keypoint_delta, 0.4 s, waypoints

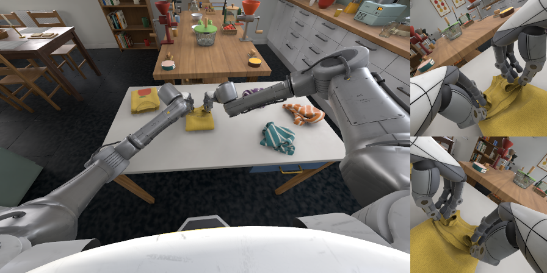R 13 538 605, -16 99 6, -28 -10 95, 7, tips 17 40 134, 25 62 135, 6 64 135, -11 61 131. L -87 537 597, 15 99 8, -12 10 -99, 3, tips 17 -42 133, 24 -61 135, 6 -63 135, -11 -60 131. Base. Camera 1412, 0 80 60, 100 0 0

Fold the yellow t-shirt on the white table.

R503505466497500513500500500t500507497i499495498m500496499r500501500 L503505466499501502500499511t499503501i500499501m500501501r500498500 B500500500
